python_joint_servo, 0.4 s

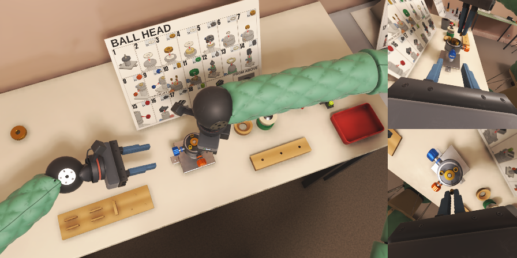R joints 104 35 -90 124 104 -90 25, 569 -17 128, 0 0 -100, 90 -43 0, 9. L joints 96 73 -101 132 145 -30 117, 577 148 108, 8 -94 -34, -100 -8 0, 45. Torso joints 463. Camera 295 99 950, 36 -10 -93, -26 -97 0
right.servo_j([1.820, 0.604, -1.564, 2.167, 1.818, -1.574, 0.435])
right.gripper.move(0.009)
left.servo_j([1.680, 1.268, -1.758, 2.300, 2.532, -0.516, 2.042])
left.gripper.move(0.045)
torso.move(0.463)

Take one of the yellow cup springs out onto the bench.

right.servo_j([1.759, 0.702, -1.619, 2.291, 1.724, -1.529, 0.452])
right.gripper.move(0.008)
left.servo_j([1.678, 1.268, -1.758, 2.299, 2.534, -0.517, 2.040])
